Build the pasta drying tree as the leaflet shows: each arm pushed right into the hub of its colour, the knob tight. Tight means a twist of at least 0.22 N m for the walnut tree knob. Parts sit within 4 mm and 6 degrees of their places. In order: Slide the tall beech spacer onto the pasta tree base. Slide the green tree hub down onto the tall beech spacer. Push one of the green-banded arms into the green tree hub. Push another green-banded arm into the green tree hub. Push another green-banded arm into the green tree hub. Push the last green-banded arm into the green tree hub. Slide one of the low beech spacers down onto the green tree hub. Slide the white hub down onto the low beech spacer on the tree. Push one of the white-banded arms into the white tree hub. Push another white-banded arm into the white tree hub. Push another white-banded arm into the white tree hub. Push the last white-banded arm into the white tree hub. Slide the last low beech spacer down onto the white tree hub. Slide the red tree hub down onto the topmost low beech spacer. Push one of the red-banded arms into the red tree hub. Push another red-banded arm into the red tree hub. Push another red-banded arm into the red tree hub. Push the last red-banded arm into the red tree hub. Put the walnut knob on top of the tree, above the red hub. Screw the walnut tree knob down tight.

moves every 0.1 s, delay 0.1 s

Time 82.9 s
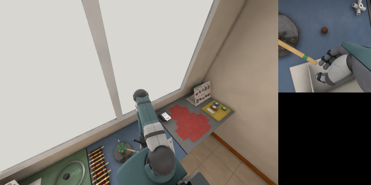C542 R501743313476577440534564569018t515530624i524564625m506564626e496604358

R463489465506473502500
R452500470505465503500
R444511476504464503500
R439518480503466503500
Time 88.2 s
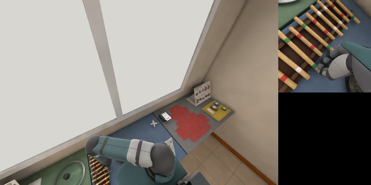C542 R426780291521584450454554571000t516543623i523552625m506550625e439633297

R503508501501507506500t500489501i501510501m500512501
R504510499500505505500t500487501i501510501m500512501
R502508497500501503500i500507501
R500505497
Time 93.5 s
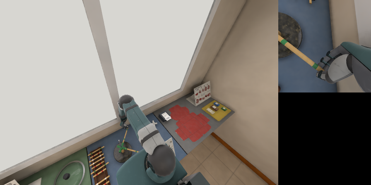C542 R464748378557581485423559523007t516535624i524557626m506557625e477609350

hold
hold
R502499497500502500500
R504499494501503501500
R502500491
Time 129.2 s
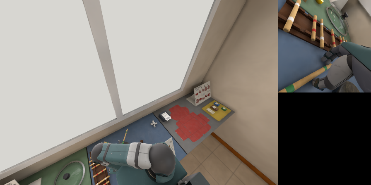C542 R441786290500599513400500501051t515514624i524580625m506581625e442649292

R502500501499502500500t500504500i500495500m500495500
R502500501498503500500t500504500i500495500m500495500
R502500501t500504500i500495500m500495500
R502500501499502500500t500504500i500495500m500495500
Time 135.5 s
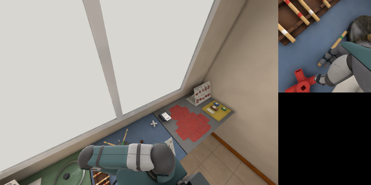C542 R464777272533580450456560567030t515525625i524569625m506569626e437634283

R501510500
R500507500
R500505500
R499503500
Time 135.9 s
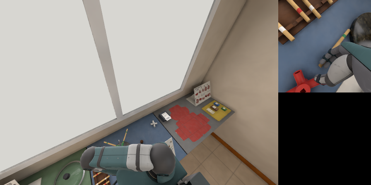C542 R465781272533580450456560567029t515525625i524569625m506569626e437637283

Ri500501501
Rm500502500
Ri501503501
hold
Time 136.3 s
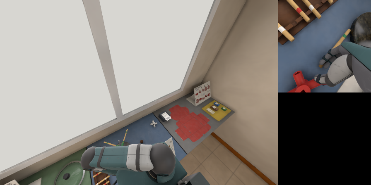C542 R464781272533580450456560567028t515525625i524567625m506568625e437637283

Ri501504501m501503500
hold
R500501499i500503501
R496501496500504500500m501504501
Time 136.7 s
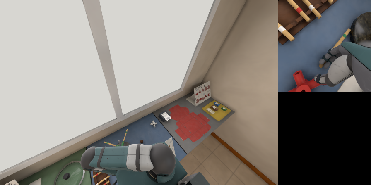C542 R464781272533580450456560567029t515525625i524568625m506568624e437638283

R492501493500508500500
R489501491500509500500i499502500
R488501491500509500500m500504502
R488501492500509500500i499500499
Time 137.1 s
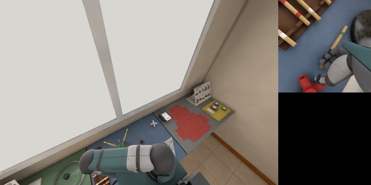C542 R460781269527580446464560572030t515525625i524571626m506568624e437637279

R488501492500510500500m500505503
R488501492500510500500
R487501493500510500500m501506502
R487501493500509500500i500499500m501507502
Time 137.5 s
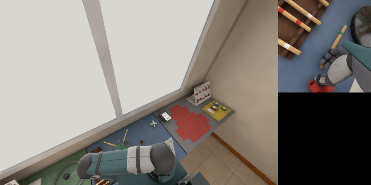C542 R455781266519580443475560576029t515525625i523570625m506567625e437636275

R487501494500509500500
R487501494500509500500i501499500m501507502
R486502494500510500500
R486502495500510500500m501508502
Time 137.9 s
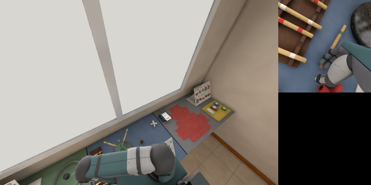C542 R450781264512580441486560579029t515525625i524569625m506567625e437635272

R485501495500509501500
R485501496500509501500
R486501496500509501500m501509502
R486502497500509500500m500509503
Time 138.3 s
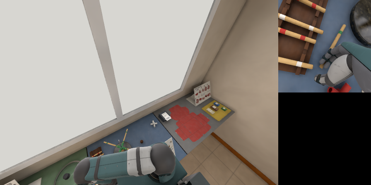C542 R444781262503580440496560580029t515525625i524569625m507568625e437634270

R487502497500508500500
R491502498
R495501498m501510503
R498500499m501508502
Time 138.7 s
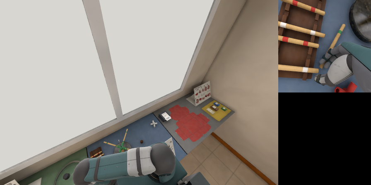C542 R441781262499580440502560580030t515525625i524568625m506571626e437634269

R499497499i499501501m501503501
R500492500m501502500
R500489500m501499499
R500491500m500495499
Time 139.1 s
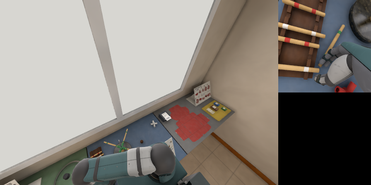C542 R441778261499580440501560580033t515525625i523569626m507575627e436631269

R500496500m499495499
hold
hold
hold
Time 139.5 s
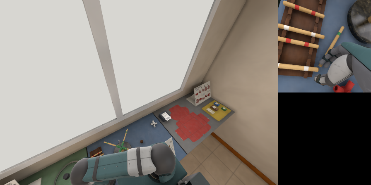C542 R441777261499580440501560580030t515525625i523569626m506570626e436630269

hold
R499498506500489505500
R498495513500478510500
R497493517502470513500
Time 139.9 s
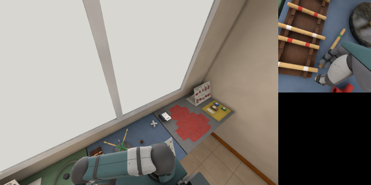C542 R441777264503580440486560579030t515525625i523569626m506570626e436630273

R497494518505467515500
R497495517507466515500
R498496516509467514500
R498498515512467514500
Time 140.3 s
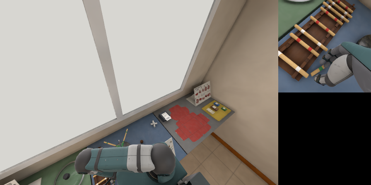C542 R440774271512587452439545566030t515525625i523569626m506570626e436630281

R499499515514467514500
R499500514516467513500
R499501514517468512500
R499503513518469512500
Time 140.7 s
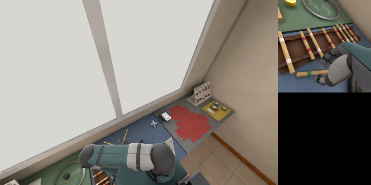C542 R439775278512597478409519536030t515525625i523569626m506570626e437634285

R500505512519471511500
R500505511518476510500
R501504508514482507500
R500503504508490504500
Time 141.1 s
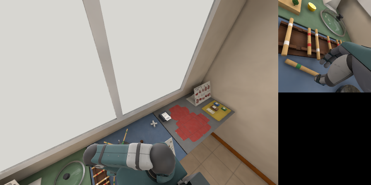C542 R439776284503600503400502507030t515525625i523569626m506570626e438639287

R500501502503496502500
hold
R501500500500500500500
R500500500
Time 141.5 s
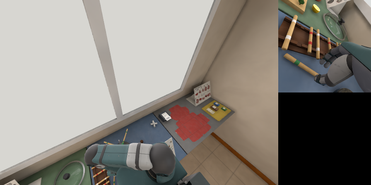C542 R439777284500600509400500501030t515525625i523569626m506570626e439641287

Rt500496501i500505501m500496497
Rt500485502i498517502m499483486
Rt500473500i497529500m499477470
Rt500470497i495529497m500482461
Rt500478497i494518496m501492467
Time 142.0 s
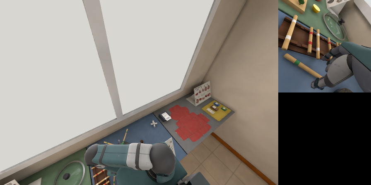C542 R439777285500600509400500501057t515500626i520598627m505546594e439641287

Ri495508497m501498484
Rm501498493
Rm500499496
Rt500499500
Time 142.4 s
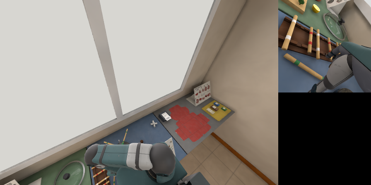C542 R439777285500600509400500501070t515489623i515604624m506543576e439641287

hold
hold
Rt500505501i500493501
Rt500513502i500487501
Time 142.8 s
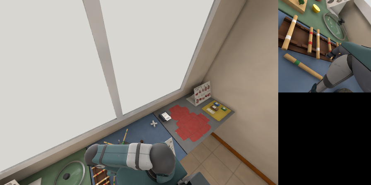C542 R439777285500600509400500501069t515488623i515601625m506543575e439641287

Rt500513501
Rt500511501i500494498
Ri500492488
Rt500502497i500489482
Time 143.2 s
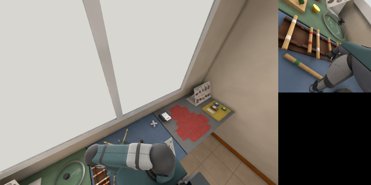C542 R439777285500600509400500501048t515503625i515589625m506543575e439641287

Rt500506492i501491485
Rt500510485i501491493
Rt500510484i501490498
Rt501510489
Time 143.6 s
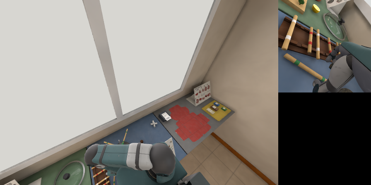C542 R439777284500600509400500501029t516514611i517572608m506543575e439641287

Rt501510495i501495500
Rt501510498i500496500
Rt500501500i500499500
Rt500499500i501497499m500500497
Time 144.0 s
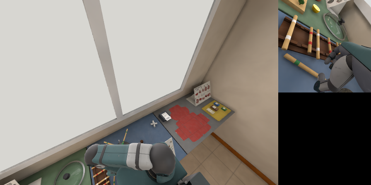C542 R439777285500600509400500501016t517524606i517567608m506543575e439641287

Rt500502500i500499500m500501500
Rt501504500m500500501
Rt501505500
Rt500501499i500498499m501500500
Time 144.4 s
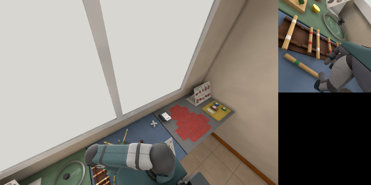C542 R439777285500600509400500501014t517526607i517566608m506543574e439641287

Rt500501499i501497499m500500497
Ri500499500m500500499
Rt500502500i500498500m500500499
Rt500501501i499502501m500500502
hold
Ri500502500
hold
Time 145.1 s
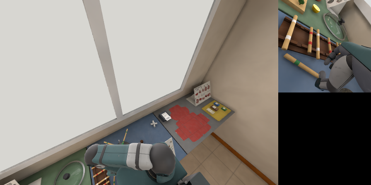C542 R439777285500600509400500501011t517528607i517566608m506543574e439641287

R500502500
R500509502
R499516503500501500500
R499519504500502500500
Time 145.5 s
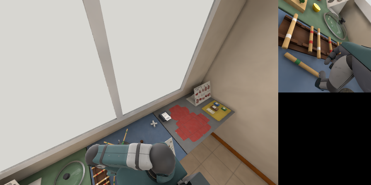C542 R438780285500600509400500501011t517528607i518566608m506543574e440644288

R499519504
R499516503500501500500
R500513501
R500511500
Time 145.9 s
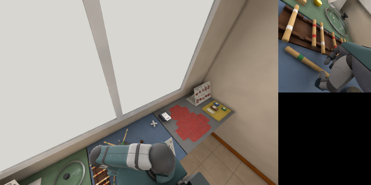C542 R438787286500600508400500503011t517528607i518566608m506543574e442650288

R500510500
hold
R501502500
hold
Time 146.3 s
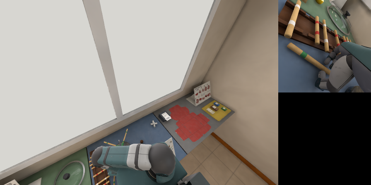C542 R438790286500600508400500503011t517528607i518566608m506543574e443652288

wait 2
R500501500
hold
R500502500
R500502500
R500503500
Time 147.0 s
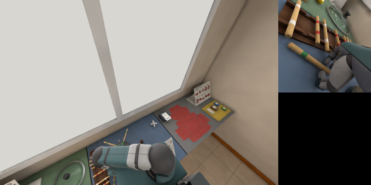C542 R438791286500600508400500503011t517528607i518566607m506543574e443653288

hold
hold
R500502500t501505500i500496501
R500503500
Ri500496501
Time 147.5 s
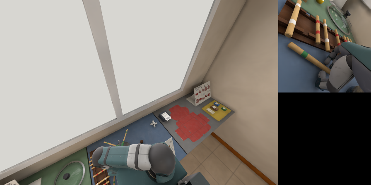C542 R438791286500600508400500503008t517530606i518564607m506543574e443653288

Ri500496501
R502502500i501496501
Rt500502500i501496501
Rt500502500i501496501
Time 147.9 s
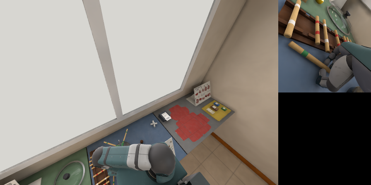C542 R437791286500600508400500503003t518533606i518560607m506543574e443653288

R502503501t500503500i500496501
Rt500500499i500499499m500500499
Rt500502498i500498499m500500497
hold
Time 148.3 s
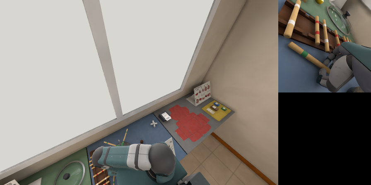C542 R437791286500600508400499503001t518534607i519558607m506543574e443653288

R502502500i500497500m500500497
R503498500m500500497
R502494501m500500497
R500492501t500503499m500500497
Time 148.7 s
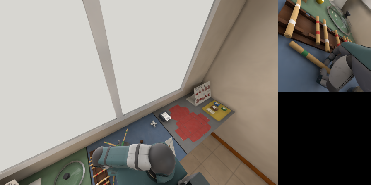C542 R438790286500600508400500503001t518535606i518558608m506544570e443652288

R500490500i501497499m500500497
R501490500
R500490500m500500497
R500491500
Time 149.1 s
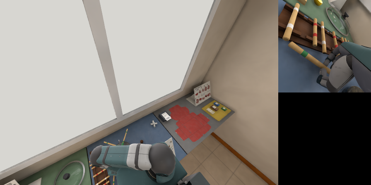C542 R438786286500600508400500503001t518535606i519558608m507544566e442648288

R500491500
hold
R500498500
R501500500
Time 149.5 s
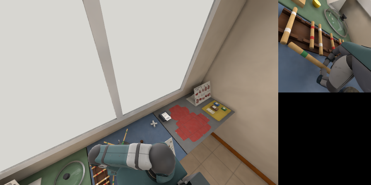C542 R438783286500600508400500503001t518535606i519557608m507544564e441646289

hold
R500500500499501500500
R501501501497505500500
R502503502494510501500t501503499i500496498m500501500
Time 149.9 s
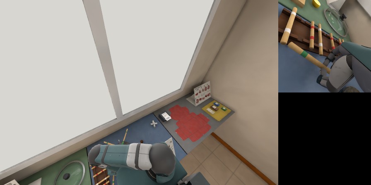C542 R438784286501600507400500506001t518535606i519557608m507544564e441646289

R503504502492513502500
R503503502491513502500
R502503502492513502500
R502503502492512502500
